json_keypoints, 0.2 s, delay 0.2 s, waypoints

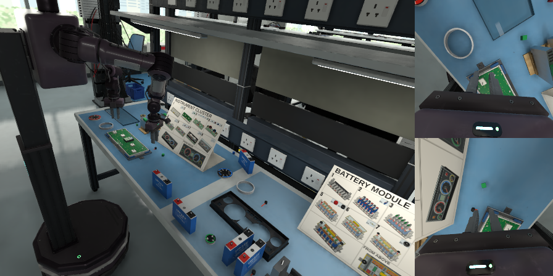R 417 -160 87, 0 0 -100, -88 -47 0, 23. L 345 203 106, -1 0 -100, 82 -58 0, 22. Base. Camera -168 -1194 764, 61 63 -48, 75 -65 9
{"right": {"points": [416.8, -159.4, 206.6, 435.8, -149.6, 86.6, 397.7, -169.8, 86.6]}, "left": {"points": [345.6, 202.9, 226.2, 362.2, 190.3, 106.2, 327.6, 214.8, 106.3]}, "base": [0.0, 0.0, 0.000]}

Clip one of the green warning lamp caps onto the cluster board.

{"right": {"points": [438.5, -211.0, 178.8, 456.2, -198.0, 58.9, 421.9, -224.1, 58.8]}, "left": {"points": [345.6, 203.0, 226.0, 362.2, 190.4, 105.9, 327.6, 214.9, 106.0]}, "base": [0.1, -0.3, 0.000]}
